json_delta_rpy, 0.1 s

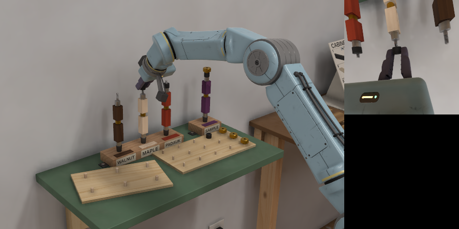R 815 -5 1101, 66 0 -75, 0 100 -1, 17. Base. Camera -317 831 1598, 70 -60 -39, -64 -77 1

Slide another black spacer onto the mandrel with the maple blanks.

{"arm": {"position": {"x": 0.0, "y": 0.0, "z": -4.6}, "grip": 0.12}}
